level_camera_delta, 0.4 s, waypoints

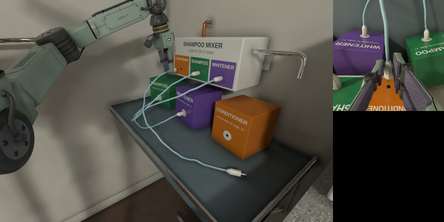R 11 133 735, 21 97 14, -56 0 83, 16. Base. Camera 382, -1 43 90, 100 2 0

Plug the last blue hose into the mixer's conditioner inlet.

R514500510500500499484 B500500500
